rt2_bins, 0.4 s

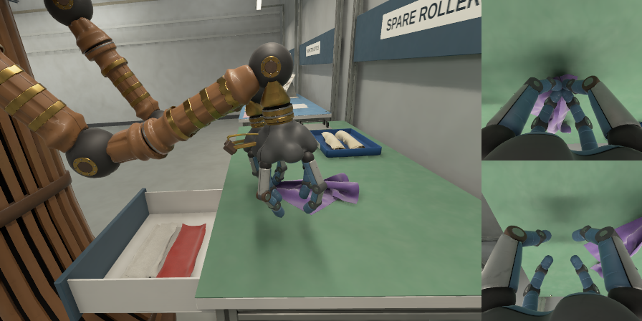R 721 -120 907, 14 0 -99, 71 70 10, 64, tips 0 -42 179, 42 0 179, 0 42 179, -42 0 179. L 691 111 852, 17 -1 -99, -65 75 -12, 6, tips 0 14 177, 12 -1 177, -1 -12 177, -10 0 176. Base. Camera 660 -610 1186, -9 93 -34, 100 7 -7

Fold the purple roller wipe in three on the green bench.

0 128 128 128 128 128 128 172 128 128 128 128 128 128 128 128 128 128 128 128 117 146 128 128 131 117 255 128 128 128 128 128 128 128 128 128 128 128 128 128 128 128
